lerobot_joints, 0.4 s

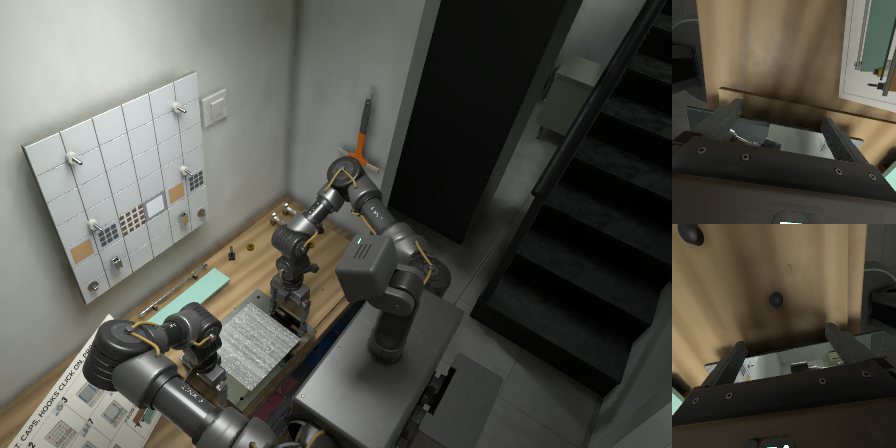R joints 95 35 -125 118 -60 -11 83, 428 -258 46, 0 0 -100, -100 7 0, 109. L joints 97 5 -126 105 -55 -2 -87, 450 82 48, 0 1 -100, 100 -7 0, 110. Torso joints 758. Base. Camera -57 506 1315, 31 -64 -70, -84 -54 12
{"right_j1.pos": 94.7, "right_j2.pos": 34.8, "right_j3.pos": -124.6, "right_j4.pos": 118.0, "right_j5.pos": -59.7, "right_j6.pos": -11.0, "right_j7.pos": 82.9, "right_grip.pos": 99, "left_j1.pos": 96.8, "left_j2.pos": 5.2, "left_j3.pos": -125.8, "left_j4.pos": 105.1, "left_j5.pos": -54.8, "left_j6.pos": -2.1, "left_j7.pos": -86.8, "left_grip.pos": 100, "t1.pos": 757.9, "forward.pos": 0.0, "left.pos": 0.0, "turn_left.pos": 0.0}

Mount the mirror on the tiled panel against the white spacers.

{"right_j1.pos": 94.3, "right_j2.pos": 33.3, "right_j3.pos": -124.1, "right_j4.pos": 117.7, "right_j5.pos": -59.9, "right_j6.pos": -10.9, "right_j7.pos": 84.2, "right_grip.pos": 99, "left_j1.pos": 96.5, "left_j2.pos": 4.0, "left_j3.pos": -125.3, "left_j4.pos": 104.2, "left_j5.pos": -55.0, "left_j6.pos": -1.7, "left_j7.pos": -86.3, "left_grip.pos": 100, "t1.pos": 757.8, "forward.pos": 0.0, "left.pos": 0.0, "turn_left.pos": 0.0}
